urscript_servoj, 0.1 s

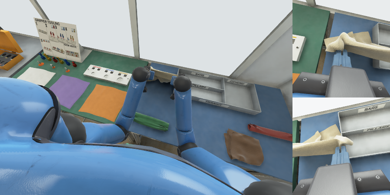R joints -26 16 117 -17 -91 18, 592 -44 171, 70 1 -71, 1 -100 0, 3. L joints -10 11 124 -7 -90 8, 591 151 173, 71 0 -71, 0 -100 1, 3. Torso joints 637. Base. Camera 95 20 727, 49 15 -86, 29 -96 0
servoj([-0.4470, 0.2771, 2.0368, -0.3026, -1.5836, 0.3199]) # right
rq_move(248) # right
servoj([-0.1780, 0.1967, 2.1565, -0.1214, -1.5734, 0.1363]) # left
rq_move(247) # left
set_torso([0.637])
set_base([0.000, 0.000, 0.0000])

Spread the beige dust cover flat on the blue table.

servoj([-0.4526, 0.2785, 2.0329, -0.3156, -1.5835, 0.3248]) # right
rq_move(255) # right
servoj([-0.1781, 0.1972, 2.1552, -0.1213, -1.5739, 0.1363]) # left
rq_move(251) # left
